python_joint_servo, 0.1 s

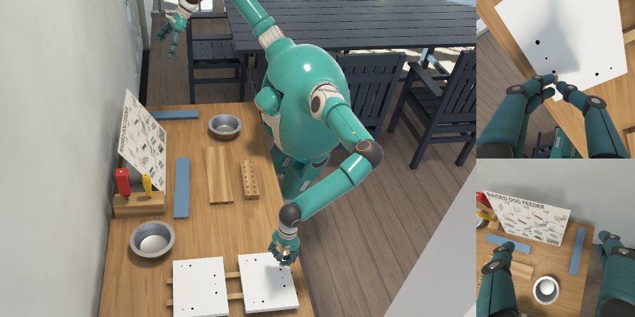R joints 150 83 -113 108 -78 71 -42, 506 -262 474, 56 0 -83, 4 -100 3, 126, tips 0 -75 146, 12 74 147, -12 74 147. L joints 28 101 -44 87 -76 63 -47, 346 601 95, 0 -1 -100, 72 -69 1, 0, tips 0 9 146, 12 -9 148, -12 -8 146. Torso joints 474. Base. Camera 805 1254 1283, -29 -67 -68, -93 36 4
right.servo_j([2.610, 1.442, -1.971, 1.879, -1.355, 1.235, -0.739])
right.gripper.move(0.126)
right.move_thumb(0.000, -0.075, 0.146)
right.move_index(0.012, 0.074, 0.147)
right.move_middle(-0.012, 0.074, 0.147)
left.servo_j([0.492, 1.756, -0.775, 1.521, -1.330, 1.106, -0.829])
left.gripper.move(0.000)
left.move_thumb(0.000, 0.009, 0.146)
left.move_index(0.012, -0.009, 0.148)
left.move_middle(-0.012, -0.008, 0.146)
torso.move(0.474)
base.move(0.000, 0.000, 0.000)

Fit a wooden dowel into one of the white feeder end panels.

left.servo_j([0.490, 1.753, -0.777, 1.519, -1.333, 1.102, -0.830])
left.move_thumb(0.000, 0.007, 0.145)
left.move_index(0.012, -0.006, 0.147)
left.move_middle(-0.012, -0.008, 0.147)
